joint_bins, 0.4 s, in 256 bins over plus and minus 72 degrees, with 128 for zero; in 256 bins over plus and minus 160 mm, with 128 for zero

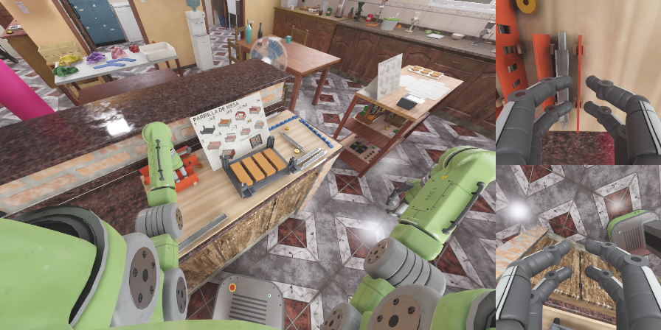R joints 36 -6 91 31 114 155 -83, 440 -460 1113, 0 0 -100, -94 33 0, 16, tips 18 -16 147, 18 16 147, -18 16 147, -18 -16 147. L joints 26 -5 77 37 53 -139 72, 491 400 1038, 0 0 -100, -71 -71 0, 16, tips 18 16 147, 18 -16 146, -18 -15 146, -18 15 146. Torso joints 828. Base. Camera 108 13 1668, 62 11 -78, 17 -99 0

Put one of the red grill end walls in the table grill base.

128 128 128 128 128 128 128 32 128 128 128 128 128 128 128 128 128 128 128 128 128 128 127 128 127 129 128 33 128 128 128 128 128 128 128 128 128 128 128 128 128 128 128 128
